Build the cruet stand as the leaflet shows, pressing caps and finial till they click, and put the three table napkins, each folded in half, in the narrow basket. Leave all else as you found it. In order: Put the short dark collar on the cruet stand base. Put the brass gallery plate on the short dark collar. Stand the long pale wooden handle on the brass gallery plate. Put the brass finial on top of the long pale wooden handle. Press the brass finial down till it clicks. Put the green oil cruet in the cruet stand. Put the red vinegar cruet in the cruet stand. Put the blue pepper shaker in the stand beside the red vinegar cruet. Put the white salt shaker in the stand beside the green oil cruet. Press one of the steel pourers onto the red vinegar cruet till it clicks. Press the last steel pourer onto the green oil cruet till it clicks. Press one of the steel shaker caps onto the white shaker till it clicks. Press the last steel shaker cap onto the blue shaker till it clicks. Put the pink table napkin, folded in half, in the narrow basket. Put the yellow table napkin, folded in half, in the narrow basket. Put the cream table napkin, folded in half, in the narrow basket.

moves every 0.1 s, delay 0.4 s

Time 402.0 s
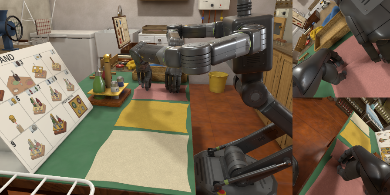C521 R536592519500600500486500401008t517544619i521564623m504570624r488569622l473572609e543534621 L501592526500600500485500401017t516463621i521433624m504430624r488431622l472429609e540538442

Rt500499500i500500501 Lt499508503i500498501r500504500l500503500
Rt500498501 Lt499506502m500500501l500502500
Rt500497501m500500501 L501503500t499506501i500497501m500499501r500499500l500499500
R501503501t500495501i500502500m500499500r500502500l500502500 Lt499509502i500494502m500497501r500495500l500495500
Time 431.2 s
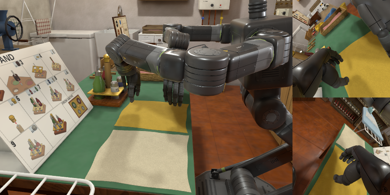C521 R529579451500600500482500402052t515514624i521580626m504580626r487580622l472583609e532530554 L487579460500600500482500402052t515486624i521420626m504420625r487419622l472417609e534534383

R501506501 L500506501e499500501
R501502501e500498499 L501503501
hold
R501499500
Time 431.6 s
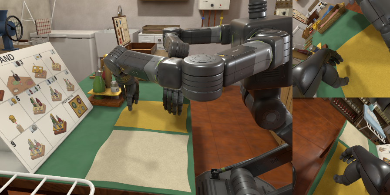C521 R529587452500600500481500402052t515514624i521580626m504580626r487580622l472583609e532535554 L486587461501600500480500402052t515486624i521420626m504420625r487419622l472417609e533538385

hold
hold
R501500501 L501500501
R501501501 L501501501
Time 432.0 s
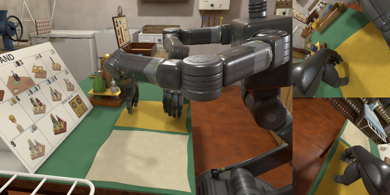C521 R529589452500600500481500402052t515514624i521580626m504580626r487580622l472583609e532535554 L486590461500600500481500402052t515486624i521420626m504420625r487419622l472417609e533537385

R501502501 L501502500
R501502501 L501502500
R501502501 L501503501
R501502501 L501503501
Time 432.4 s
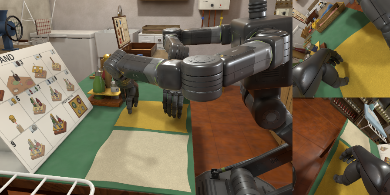C521 R529590452500600500481500402052t515514624i521580626m504580626r487580622l472583609e532535554 L486590461500600500481500402052t515486624i521420626m504420625r487419622l472417609e533538385

R502502501 L501502501
R502503501 L501503500
R501503501
Rt501501500r500498500l500498500 Lt500499500i500501500r500502500l500502500
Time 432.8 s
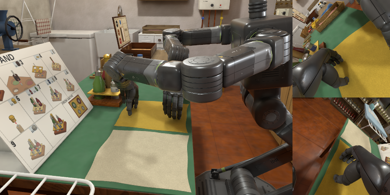C521 R529591452500600500481500402052t515514624i521580626m504580626r487580622l472583609e533536554 L485592461500600500481500402051t515486624i521420626m504420625r487419622l472417609e533538385

Rt501508500i500496500m500498500r500494500l500494500 Lt500493500i500503500m500501500r500506500l500506500
Rt501515498i500493499m500496499 Lt501487499i500506499m500503500
R501502501t501520497i500490499m500495499 Lt501483498i500509499m500504500
Rt502522496i500489498m500493499r500497500l500497500 Lt501481497i500511499m500506499r500503500l500503500
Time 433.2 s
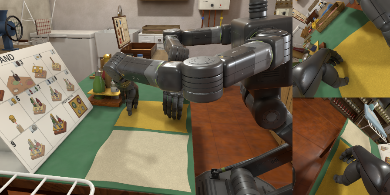C521 R529591452500600499480499402052t515513624i521580625m504580625r487580622l472583609e533536554 L485592461500600501481501402051t515486624i521420626m504420625r487419622l472417609e533539385

Rt501512498i500491499m500494500r500496500l500496500 Lt501485497i500509499m500507499r500504500l500504500
Rt499485503i500504501m500502501r500503500l500503500 Lt500495499i500506499r500505500l500505500
R501499501500500500500i500509501 L501499501500500500500t499517503i500494501m500498501r500496500l500496500
Rt499484502i500511501m500505501 Lt499518503i500492501
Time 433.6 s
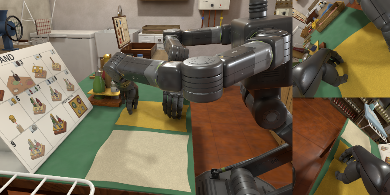C521 R529592451500600500481500402032t515528622i521575625m504576624r488575622l472577609e533536554 L485592461500600501481501402035t516474623i521427625m504422625r487425622l472423609e533539385

Rt500490501m500502501 Li500490501
Rt500492500i500500501 Lt499509501
Rt500493500i500498500m500499500 Lt499507501i500499500
Ri500497500 Lt500507501i500502500
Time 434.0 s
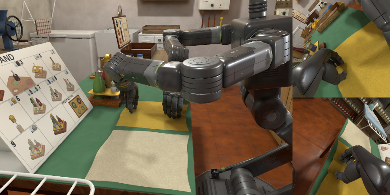C521 R529591451500600499481499402038t515523624i521576625m504576625r487576622l472579609e533537554 L485592461500600501481501402031t516473623i521428625m504426625r487426622l472424610e533539385

Rt500499500 Lt500506500
Rt500501500 Li500502500
Lt500505500
Rt500501500
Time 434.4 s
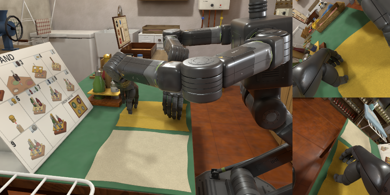C521 R529591451500600499481499402048t515515624i521578626m504577625r487577622l472579609e533536554 L485591461500600501481501402044t515481624i521421625m504424625r487423622l472421609e533539385

Rt500502500 L501499500t500501500i500501500r500501500l500501500
R501497501t500505500i500497500m500499500r500495500l500495500 L501497500t500495500i500503500m500501500r500506500l500506500
R501495501t501508500i500496500m500498500r500494500l500494500 L501494500499500500500t500490499i500505499m500503499
R501493502t500505500i500498500m500499500r500497500l500497500 L502492499t500493500i500502500m500501500r500502500l500502500
R502492504t500499500i500502500m500501500r500503500l500503500 L503492498t500501500i500498500m500499500r500497500l500496500
R501494504t500490500i500509500m500508500r500511500l500511500 L502494496t500512501i500490501m500491501r500489500l500488500
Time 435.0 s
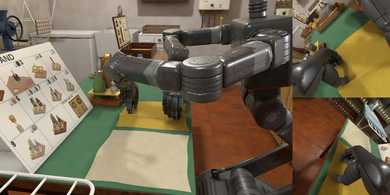C521 R529591451500600499481499402047t515515624i521577625m504577625r487577622l472579609e533536554 L485592461500600501481501402046t515484624i521423625m504424625r487423622l472421609e533539385

R500497504t500489500i500509500r500510500 L501496496t500512500r500489500
Rr500507500l501507500 Lm500494500
L501498500
hold
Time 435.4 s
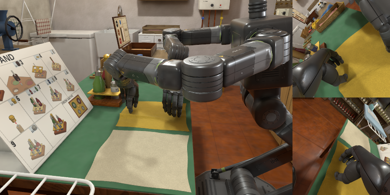C521 R529589452500600500481500402039t515521624i521574625m504576625r487573622l472575609e533535555 L486589460500600500480500402037t515478624i521426625m504425625r487427622l472425610e533538385

hold
hold
Lt500502500i500498499m500498500r500499500l500498500
R501500501 L500500499t500505500i500494499m500495500r500495500l500495499
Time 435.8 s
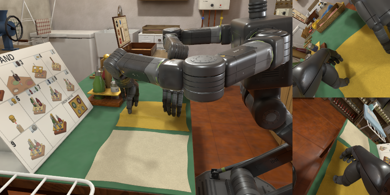C521 R529589453500600499481500402058t515510624i521583625m504583625r487584622l473586609e533535555 L486589459500600500481500402057t515489624i521417626m504417625r487416622l472414610e534537384

R501501501 L500502497i500495500
R501502501 L501503497
R501502501 L501502499
R501502501 L501502501
R501502501 L501502501
R501503501 L501503501
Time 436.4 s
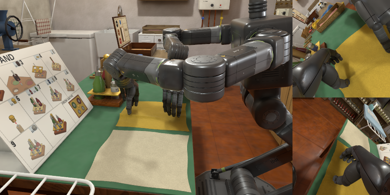C521 R529589453500600500481500402058t515510624i521583625m504583625r487584622l473586610e533535555 L486589458500600500481500402065t515493624i521413625m504413625r487412622l472410609e534538384

R501503501 L501503501
R501502501 L501502501
R501502501 L501502501
hold
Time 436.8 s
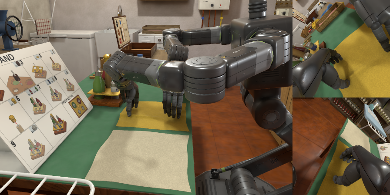C521 R529591453500600499481500402058t515510624i521583625m504583625r487584622l473586610e533536556 L486591458500600500481500402067t515494624i521412626m504412625r487411622l472410609e534538384

R501503501 L501502500
Lm500499501
R501502501t500502500i500499500m500499500r500499500l500499500 L501503500t500499501i500501500m500501501r500502500l501501501
Rt500507500i500497500r500494500l500494500
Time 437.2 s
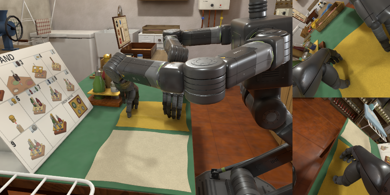C521 R529591453500600499481499402058t515510624i521583625m504583625r487584622l473586610e533537556 L486592458500600500481500402067t515494624i521412626m504412625r487411622l472410609e534539384

Rt500512500i500495500m500497500 Lt500497500i500499499r500501500l500503501
Rt501516499i500493500m500496500 L501502500t500492500i500502500m500502500r500505500l500505500
Rt501514499r500498500l500498500 Lt501484499i500506500m500504500
Rt501509499m500497500r500497500l500497500 Lt501479498i500510500m500506499l500503500
R501501501i500496500m500497500r500496500l500496500 Lt501483498r500503500l500502500
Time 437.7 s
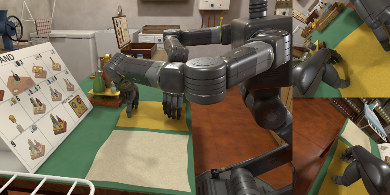C521 R529592453500600499481499402057t515511624i521582625m504583625r487580622l473582610e533537555 L486592458500600501481501402066t515494625i521413626m504413625r487413622l473411609e535539384

Rt500499500i500498500m500498500r500498500l500498500 Lt500491499i500506500m500507500r500506500l500506500
Rt499494501i500501500m500501500r500502500l500502500 Lt500499500i500506500m500506500r500508500l500508500
Rt499491501i500502500r500505500l500506500 L501502500t499502501r500507500l500507500
Rt499491501i500503500m500503501r500505500 Lt500503501r500505500
